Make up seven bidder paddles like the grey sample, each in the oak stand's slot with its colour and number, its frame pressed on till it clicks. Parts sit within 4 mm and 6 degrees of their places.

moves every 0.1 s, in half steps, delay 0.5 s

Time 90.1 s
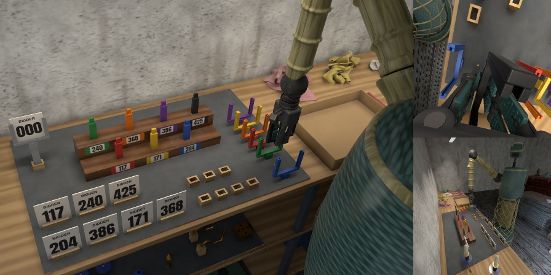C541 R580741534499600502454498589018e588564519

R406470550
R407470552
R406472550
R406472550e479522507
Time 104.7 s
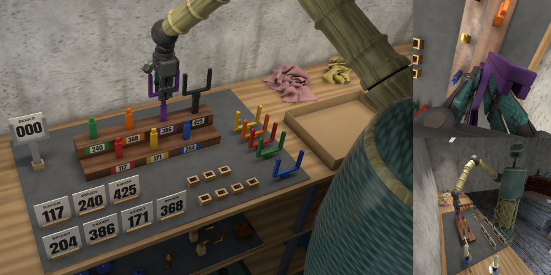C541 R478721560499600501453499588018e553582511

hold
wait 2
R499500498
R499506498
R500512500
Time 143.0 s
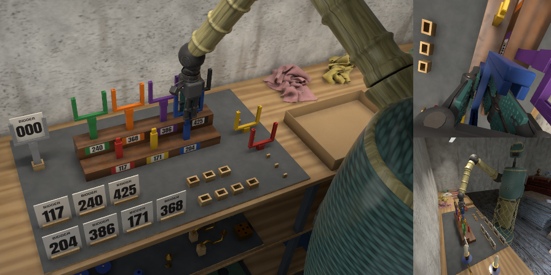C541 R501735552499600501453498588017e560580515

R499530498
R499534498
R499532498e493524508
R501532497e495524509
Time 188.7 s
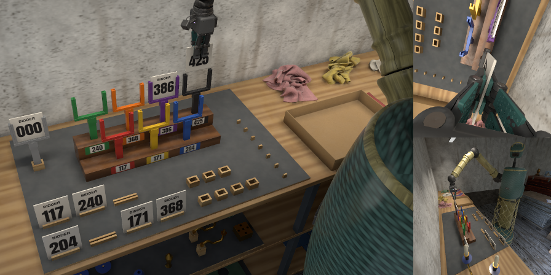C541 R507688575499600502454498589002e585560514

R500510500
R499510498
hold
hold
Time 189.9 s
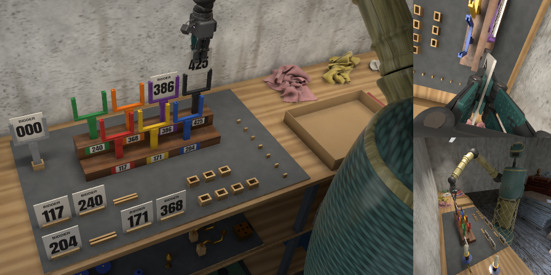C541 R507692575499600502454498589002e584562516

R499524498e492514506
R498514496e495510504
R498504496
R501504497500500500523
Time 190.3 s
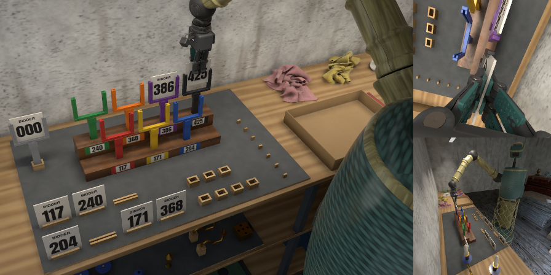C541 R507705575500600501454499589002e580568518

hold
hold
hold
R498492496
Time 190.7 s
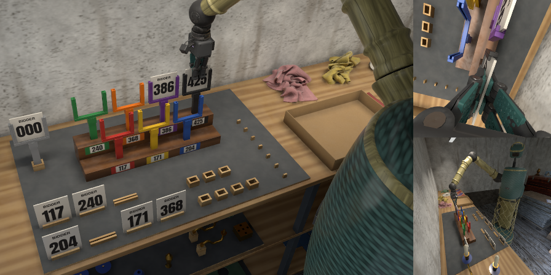C541 R507709575500600502454499589002e579571520

R498478496
R499460498
R500434496
R499414487e527454478
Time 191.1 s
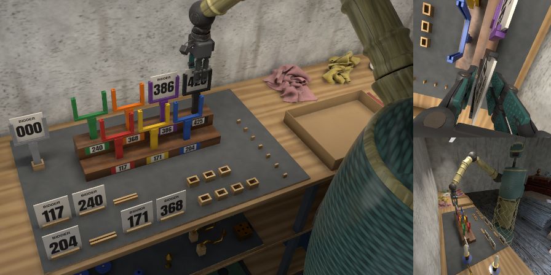C541 R507710575500600501454499589029e578572520

R496426469
R495454447
R490492425
R486520409
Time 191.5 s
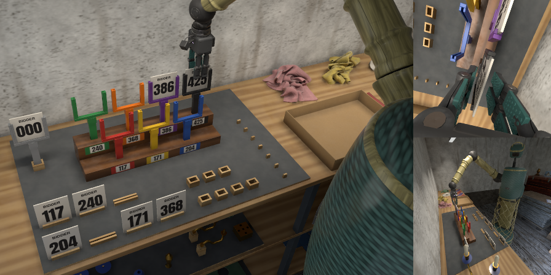C541 R507704575500600501454499589029e580569519

R488540402e470486468
R488544402e467492471
R489546406e460494470
R487548407e454496466
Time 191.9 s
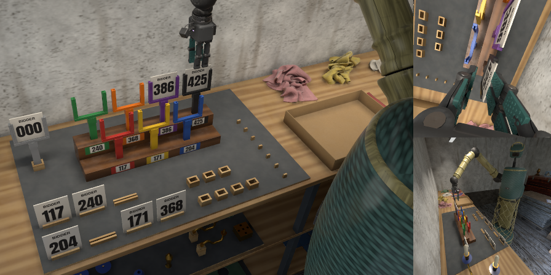C541 R506691566499600502454498589029e584559513

R487548405e451500466
R487546405e450502464
R487544405e448504460
R488546404e445508457
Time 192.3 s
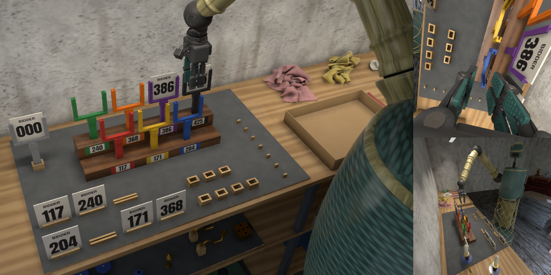C541 R503700546500600502454498589029e577555505

R489548406e444510455
R487548407e443512454
R487546405e441516450
R489546406e441518448
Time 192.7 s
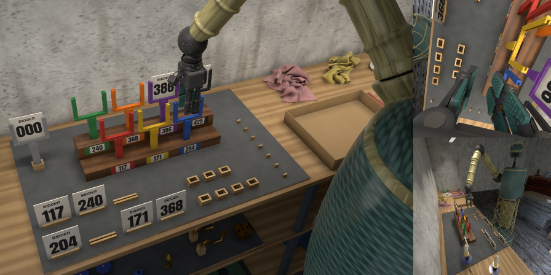C541 R500710525500600502454498589029e566554497

R489546406e440520446
R487548407e440524442
R487548407e441528439
R488550408e443532438
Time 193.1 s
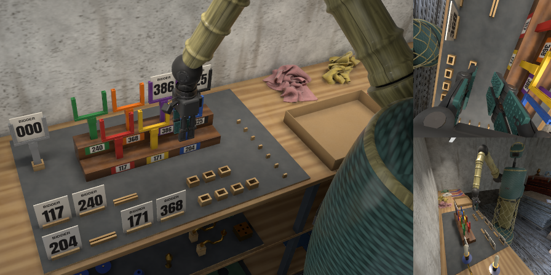C541 R498721504500600502454498589029e553557486

R489552419e445536444
R491554434e450540455
R496544462e465534477
R499532487e480526494
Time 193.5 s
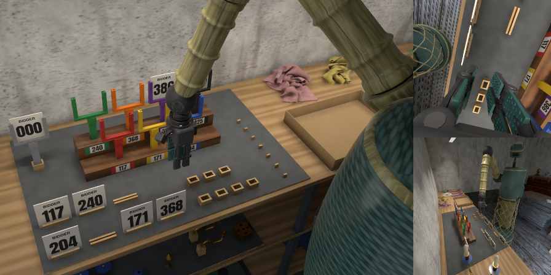C541 R495732484500600502454498589029e539561473

R500516500e492514502
Re499504503
hold
hold
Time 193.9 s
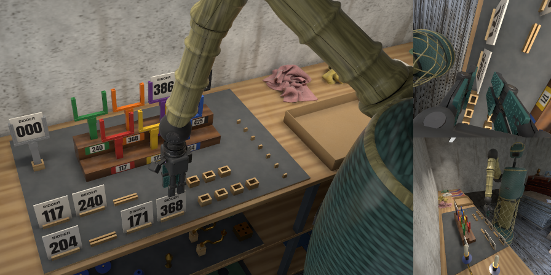C541 R493743467500600501454499589029e527569461

R499522498
R500546500500498500500
R500556500
R500552500
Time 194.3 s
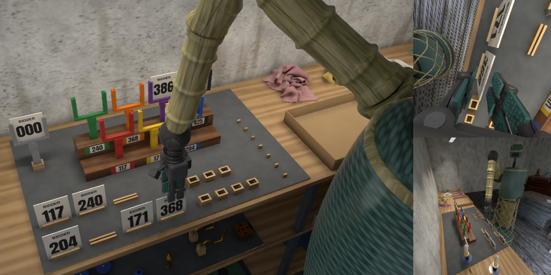C541 R493746467500600501454499589029e524573460

R501536497501500502500
R500516500
R500504500
hold
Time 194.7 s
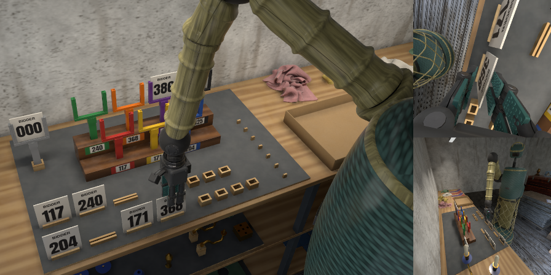C541 R493752467500600501453499588029e521577460

R500500500500500500471
hold
hold
hold
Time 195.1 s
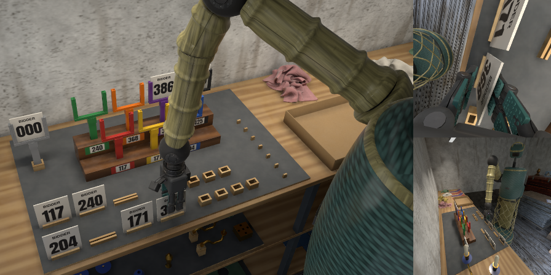C541 R493759467499600501453498588029e517584460

R500496500
R500480500
R498458501
R492432512e538444515
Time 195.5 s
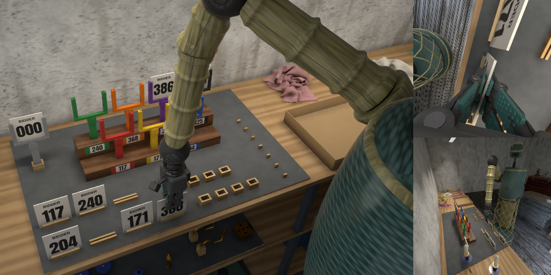C541 R493759467499600501453498588002e517584460

R485412529
R473414550
R463424568
R458432577
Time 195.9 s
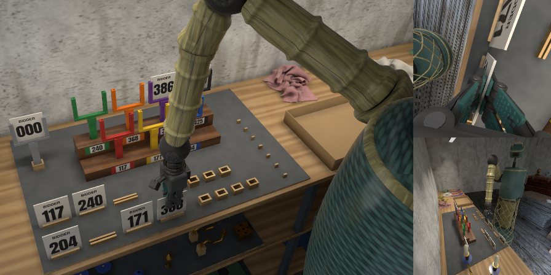C541 R492756467499600501453498588002e518582460

R455436578e544478552
R454436577e541484549
R457436578
R457436578
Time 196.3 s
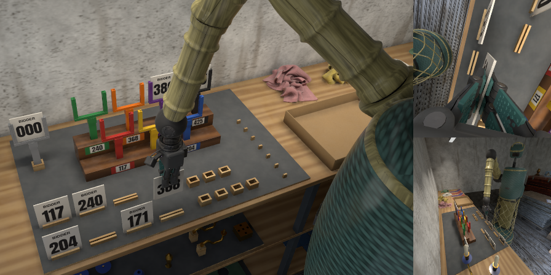C541 R488739475499600501453498588002e528570465

R456436576
R456436576e528498536
R457436578500500500500
R458436579
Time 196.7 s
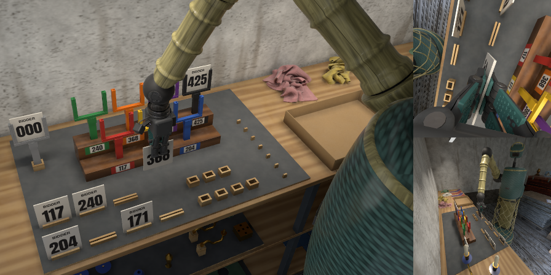C541 R479724492499600501453499588002e538564476

R457436578
R454436577e510512526
R454436577e506518528
R456438576e501522526
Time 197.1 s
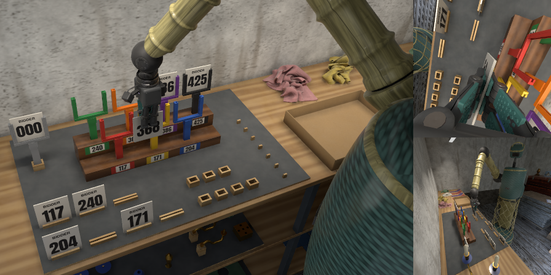C541 R469710509499600501453499588002e545562484

R458444575e495526522
R462458564e491530519
R470478549
R484502527
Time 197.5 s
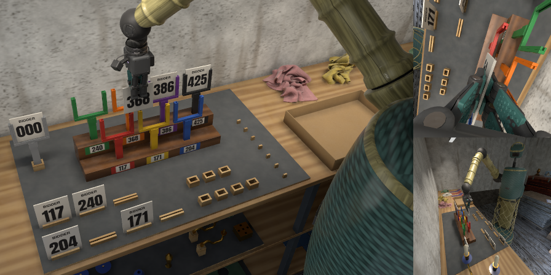C541 R460696527500600501453499588002e548564491

R493516510
R500516500
hold
hold
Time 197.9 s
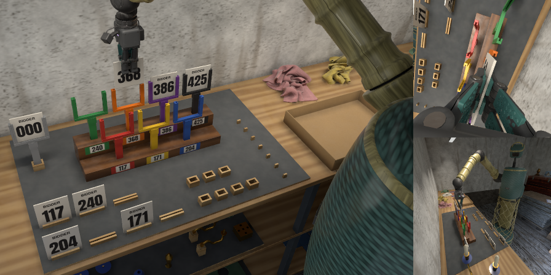C541 R451685542500600501454499589002e548570496

hold
R499502498
R497506499
R499510498
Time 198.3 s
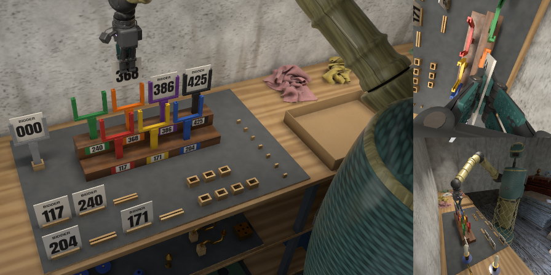C541 R450688545499600501454499589002e546574497

R500512500
R500512500
R500510500
R501506497
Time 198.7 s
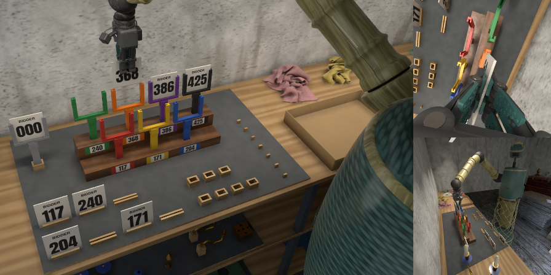C541 R450688545499600501454499589002e546574497

R501502497
hold
hold
R500520500
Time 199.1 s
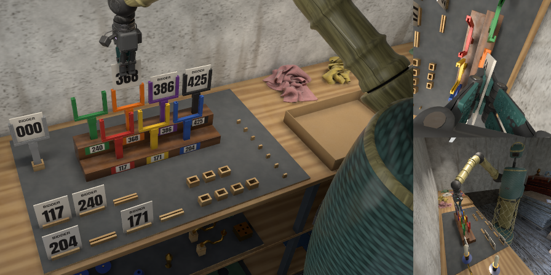C541 R449691545499600501454499589002e545576498

R500542500
R500558500
R499560498e488532512
R499554498
R500540500
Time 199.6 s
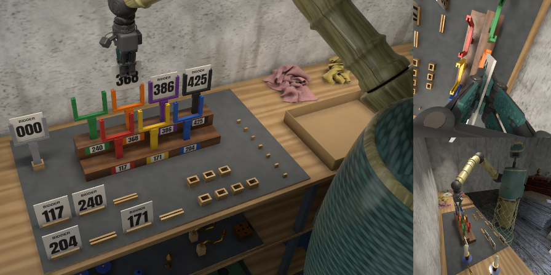C541 R450691545499600501454499589002e545576498

R502526499
R501514497
R499504498
R499502498500500500523
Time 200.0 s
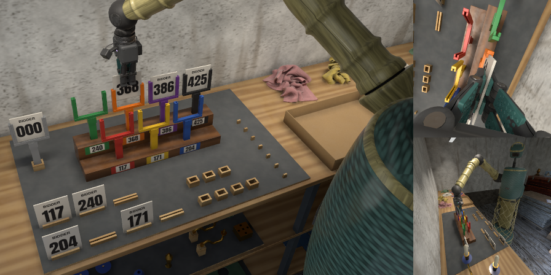C541 R449703545500600501453499589002e542582499

hold
hold
hold
R502496499
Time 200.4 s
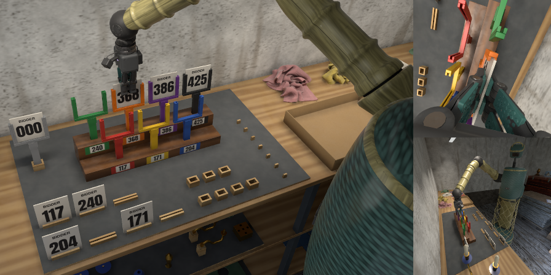C541 R450709545499600501454499589002e540585500

R501480497
R499460498
R498434496
R498418492e520456491
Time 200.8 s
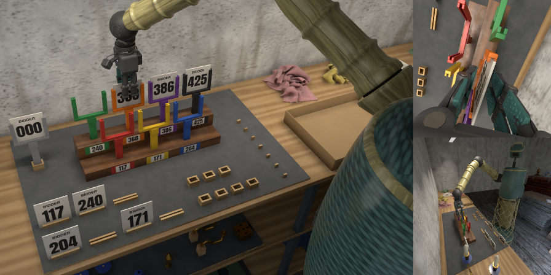C541 R449710545499600501453499589029e540586500

R495430476
R490460456
R482500433
R477530418
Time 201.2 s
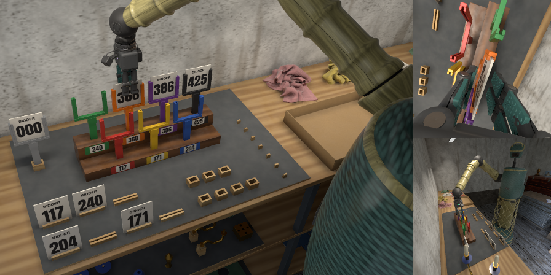C541 R449705545499600501454499589029e541583499

R477550413e468506464
R478556415e467514467
R479560417e464518466
R478560415e463518462
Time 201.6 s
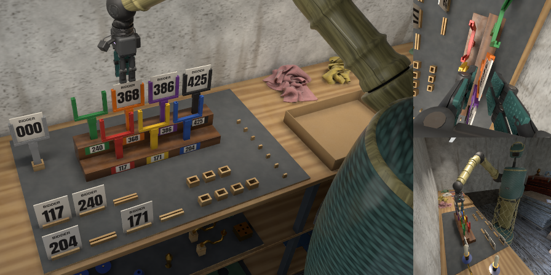C541 R448692539499600501453498588029e543574495

R478560415e462520460
R478558415e461522459
R480558414e461526459
R479558417e463528458
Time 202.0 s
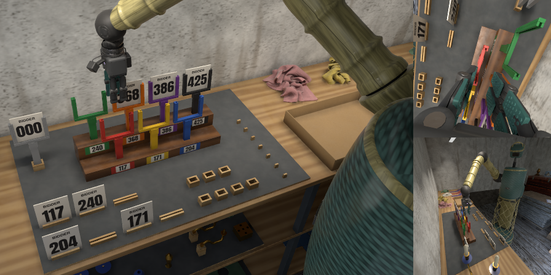C541 R443701521499600501453499589029e537575487

R479560417e462532456
R478560415e461534454
R478560415e463536453
R480560419e463538453
